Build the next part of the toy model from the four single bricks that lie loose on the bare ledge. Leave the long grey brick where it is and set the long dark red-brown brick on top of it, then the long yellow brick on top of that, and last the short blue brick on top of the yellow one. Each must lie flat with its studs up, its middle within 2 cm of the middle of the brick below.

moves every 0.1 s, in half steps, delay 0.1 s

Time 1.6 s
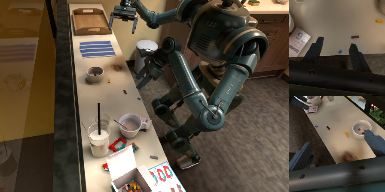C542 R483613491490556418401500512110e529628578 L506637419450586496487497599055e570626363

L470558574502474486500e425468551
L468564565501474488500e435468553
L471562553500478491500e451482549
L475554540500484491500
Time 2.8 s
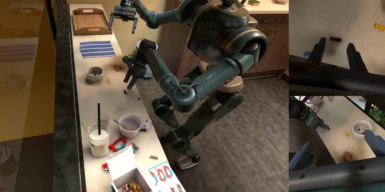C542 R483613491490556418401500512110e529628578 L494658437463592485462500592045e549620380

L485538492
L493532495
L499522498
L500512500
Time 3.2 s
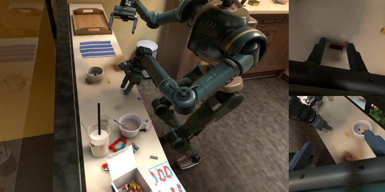C542 R483613491490556418401500512110e529628578 L491665435464592485462500592045e551623380

hold
hold
hold
L500498500500500500481
hold
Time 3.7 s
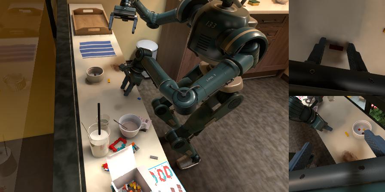C542 R483613491490556418401500512110e529628578 L491667435463592485462500593045e551623380

hold
hold
hold
hold
L501488497500498500500
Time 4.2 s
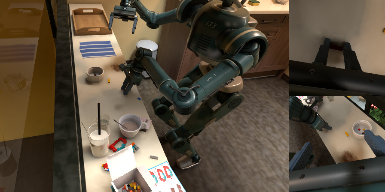C542 R483613491490556418401500512110e529628578 L491666435463592485462500593029e551623380

L504466491500496500500
L508442480500490500500
L512426467500484500500
L517420453500478500500e498440465
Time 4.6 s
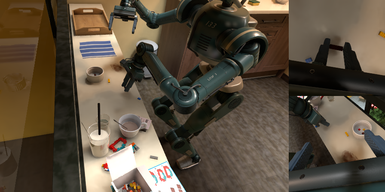C542 R483613491490556418401500512110e529628578 L493657432464592483457500590029e551620379

L525424443499474498500e502414452
L530434431499472498500e516410443
L533448420499472498500e530414440
L538464411499470498500e544442442
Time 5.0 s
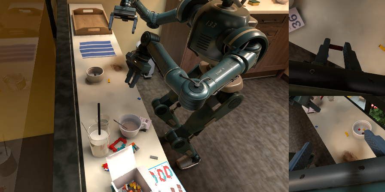C542 R483613491490556418401500512110e529628578 L499641419468592477440500580029e552605369

L541476408502470499500e558456442
L541488405502470499500e564468445
L541496405499468498500
L541502405499468498500
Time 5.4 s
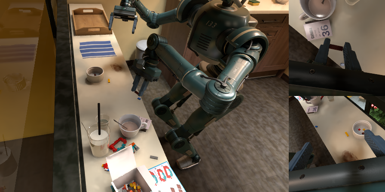C542 R483613491490556418401500512110e530628578 L508637399474592471424499564029e564594356

L541506405499468498500
L540514406499470498500
L538522407500470500500
L537530409500470500500
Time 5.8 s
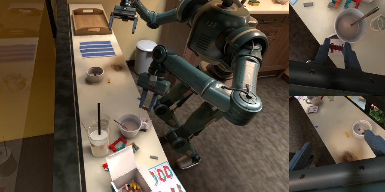C542 R483613491490556418401500512110e529628578 L517639378482592466411500545029e580594348

L534538413498472501500
L530548418497474499500
L527556421499476498500
L522554433500478500500
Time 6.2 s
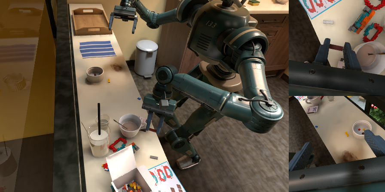C542 R483613491490556418401500512110e529628578 L525648359490592462403500525029e594596344

L515548450500484500500
L509534469500490500500
L504514487
hold
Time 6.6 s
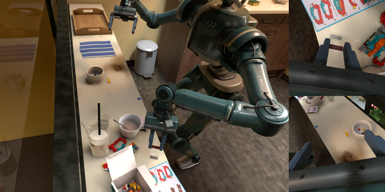C542 R483613491490556418401500512110e529628578 L528657350495592462401500514029e600598343

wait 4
L498500501
hold
hold
hold
L499510489
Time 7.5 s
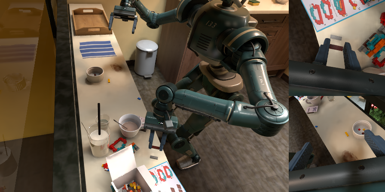C542 R483613491490556418401500512110e529628578 L528657350494592462401500515029e600598343

L498520479498500501500
L498524479
L498522483
L499520489
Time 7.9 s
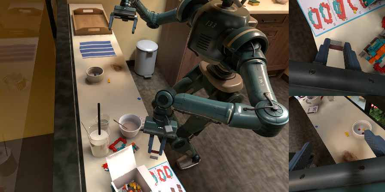C542 R483613491490556418401500512110e529628578 L527660346494592461401500514029e600599343

L500518496
L500514500
L500510500
hold
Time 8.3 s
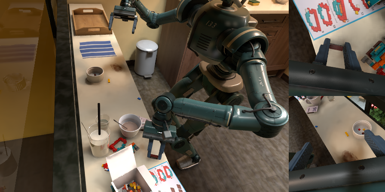C542 R483613491490556418401500512110e529628578 L527664345494592461401500515029e600600343

hold
hold
L500500500500500500516
hold
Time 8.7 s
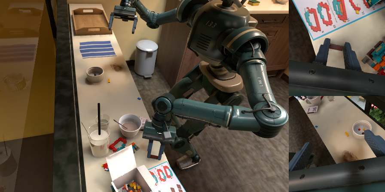C542 R483613491490556418401500512110e529628578 L527665345494592461401500515030e600600343

hold
hold
L497486504
L494462510500504500500
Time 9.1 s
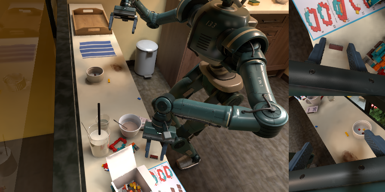C542 R483613491490556418401500512110e529628578 L527664345494592461401500514045e600600343

L489436522500510500500
L482420536500516500500
L475418553500522500500
L469424567500524500500e460478505
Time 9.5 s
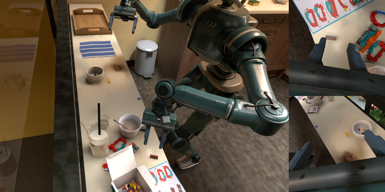C542 R483613491490556418401500512110e529628578 L524650351490592462403499524045e599598343

L464440579500526500500
L462456589498528501500
L459472595500528500500
L458486598500528500500
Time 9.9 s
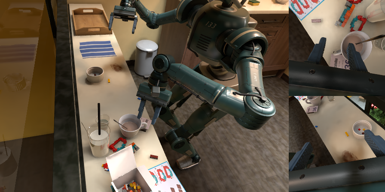C542 R483613491490556418401500512110e529628578 L516638369482591464410499543045e588594345

L457494600500528500500
L458498602500530500500
L456500603500530500500
L458500602500530500500
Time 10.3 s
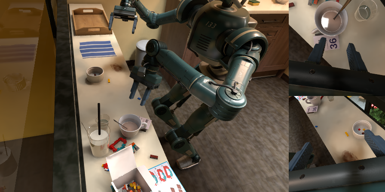C542 R483613491490556418401500512110e529628578 L506637392475591468422500562045e571595352

L458500602501532502500e434496551
L458500602501532502500
L457502600501530502500
L455506601501530502500
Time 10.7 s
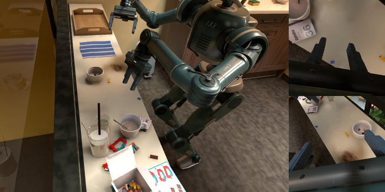C542 R483613491490556418401500512110e529628578 L496637414468591475438500579045e556595364

L454514600500530500500
L455522597500530500500
L453534593501528502500
L450544588501526502500
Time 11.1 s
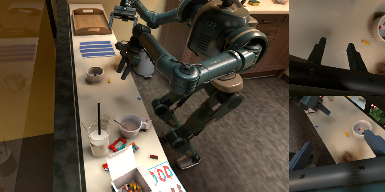C542 R483613491490556418401500512110e529628578 L486640436463591482458500591045e544596378

L453554580501526502500
L453564571501526502500
L457564558501522502500
L467556541501516502500
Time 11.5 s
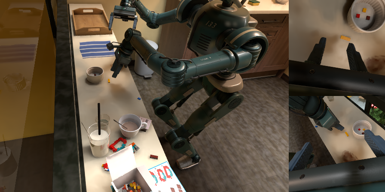C542 R483613491490556418401500512110e529628578 L475653452460591490476500597045e537602393

L479540524501510502500
L491520509
hold
L499500498500500500500
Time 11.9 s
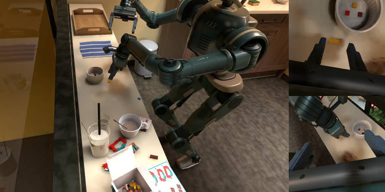C542 R483613491490556418401500512110e529628578 L471660457459591493482500598045e536606400

hold
hold
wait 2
L501500497
hold
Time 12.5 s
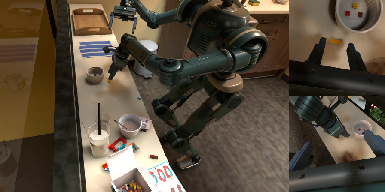C542 R483613491490556418401500512110e529628578 L471659457459591493482500598045e536606400

hold
hold
L490516498
L480532497
L485534497
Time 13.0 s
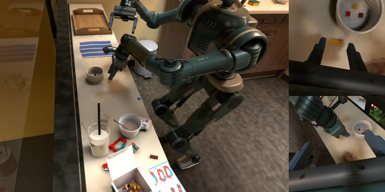C542 R483613491490556418401500512110e529628578 L470661457459591492482500598045e536606400

L495524498
L500512500
L500504500
hold
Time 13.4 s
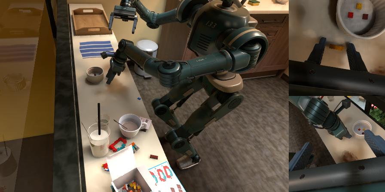C542 R483613491490556418401500512110e529628578 L468666456459591492482500598045e536609401

hold
L500500500500500500481
hold
hold
hold
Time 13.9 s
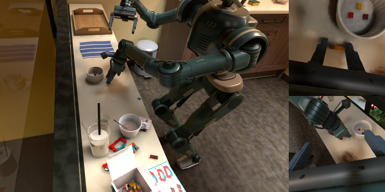C542 R483613491490556418401500512110e529628578 L468666456459591492482500598030e536609401

hold
hold
L501486497
L504464491500496500500
L511440477500490500500
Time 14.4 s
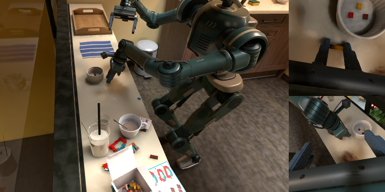C542 R483613491490556418401500512110e529628578 L468665456459591492482500598029e536608401

L519424461500482500500
L527422446500478500500
L535430433499476498500
L542446420499474498500
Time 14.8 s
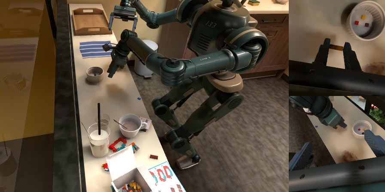C542 R483613491490556418401500512110e529628578 L472650448460591488470500595029e537601393

L547462411499472498500e530478431
L549478406499470498500e536486430
L550490405499470498500e542494432
L549496403500470500500e547498434
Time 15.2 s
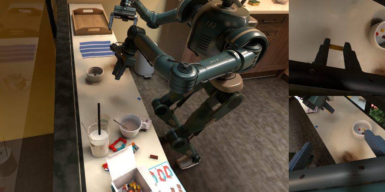C542 R483613491490556418401500512110e529628578 L484641427464591479449500586029e546597375

L551500402500470500500
L553502401499468498500
L552502404499468498500
L550502405499468498500
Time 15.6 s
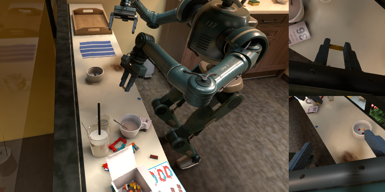C542 R483613491490556418401500512110e529628578 L494640408469591472433500574029e556597364

L552502404499470498500
L552500404499470498500
L551500407500470500500
L551502407500470500500
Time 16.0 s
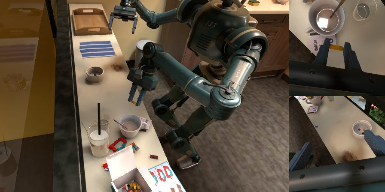C542 R483613491490556418401500512110e529628578 L506640388477591466417500556029e570597353

L550504405499470498500e571492468
L551510407499472498500e573488472
L550520408498472501500
L546536414500474500500
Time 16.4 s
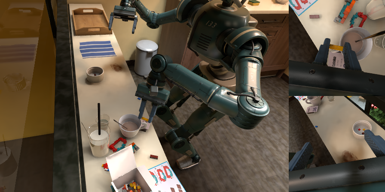C542 R483613491490556418401500512110e529628578 L518641367485591462407500537029e587595345

L540554424499476498500
L530562444499480498500
L519560466500484500500
L509544482500490500500
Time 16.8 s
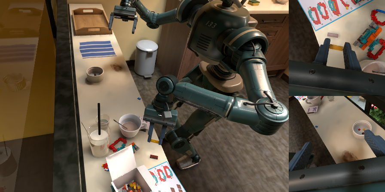C542 R483613491490556418401500512110e529628578 L527652351493591459402500519029e599597343

L504520494
L500504500
hold
hold
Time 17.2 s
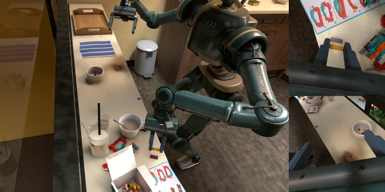C542 R483613491490556418401500512110e529628578 L528658348494591459401500515029e600599343

hold
hold
L499498503
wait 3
L499510489
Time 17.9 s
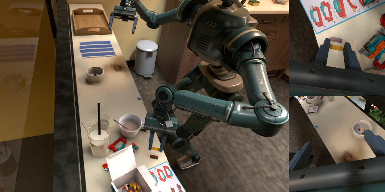C542 R483613491490556418401500512110e529628578 L528658349494591459401500515029e599599343

L496520479
L497524481
L498520487
L499516494499500503500
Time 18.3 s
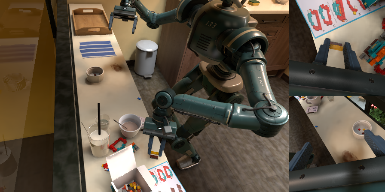C542 R483613491490556418401500512110e529628578 L527661346494591459401501515029e600600343

L500512500
L501506502
hold
hold
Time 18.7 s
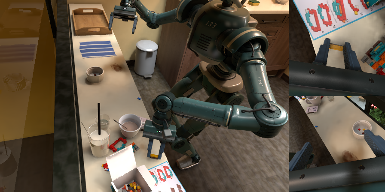C542 R483613491490556418401500512110e529628578 L527664345493591459401499515029e600600343

L500500500500500500516
hold
hold
hold
hold
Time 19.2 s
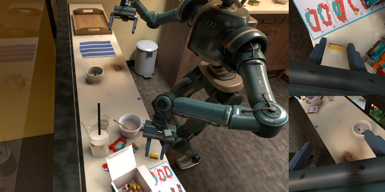C542 R483613491490556418401500512110e529628578 L527664345493591459401499515045e600600343

hold
L499488503500504500500
L498464510500510500500
L497446520500518500500
L494442528501528497500
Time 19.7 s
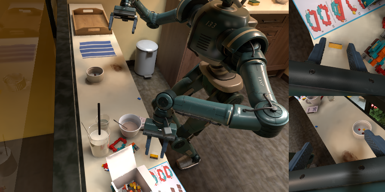C542 R483613491490556418401500512110e529628578 L527658347491591459402499520045e601598343

L493446535501534497500
L492452542500536500500
L492460547500538500500
L491468549501538497500e499488498
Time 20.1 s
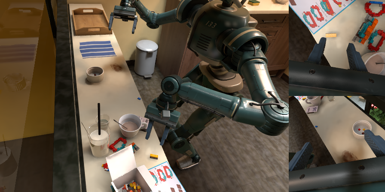C542 R483613491490556418401500512110e529628578 L525648354483591462409500541045e602596342

L490474552502536499500e493486499
L492480556500536500500
L494486555500536500500
L492488556502536499500
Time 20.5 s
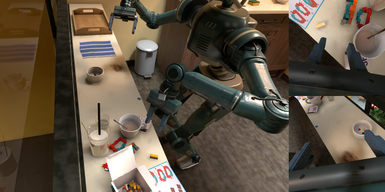C542 R483613491490556418401500512110e529629578 L523642365474591468424501565045e601594342

L493494553502536499500
L493496553500536500500
L494498555500538500500
L493500557502538499500
